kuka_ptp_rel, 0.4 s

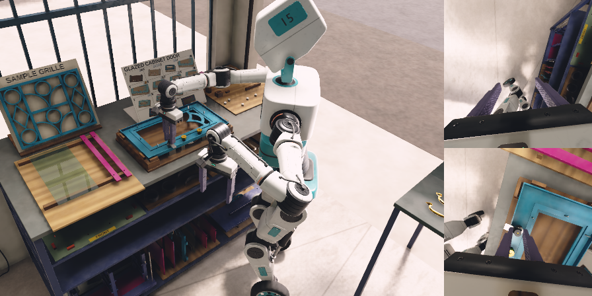R joints 83 -7 -72 51 73 -100 -4, 538 47 92, 0 0 -100, 86 -51 0, 27. L joints 102 102 -80 131 103 -108 -79, 260 419 169, 0 0 -100, 94 -35 0, 95. Torso joints 372. Base. Camera 114 1371 1123, 11 -78 -61, -98 -17 4

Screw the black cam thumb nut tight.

R: PTP_REL {A1 1.36, A2 0.21, A3 -2.91, A4 -0.53, A5 3.17, A6 1.38, A7 -47.61}
L: PTP_REL {A1 -0.05, A2 0.05, A3 -0.09, A4 0.05, A5 -0.08, A6 0.11, A7 -0.02}
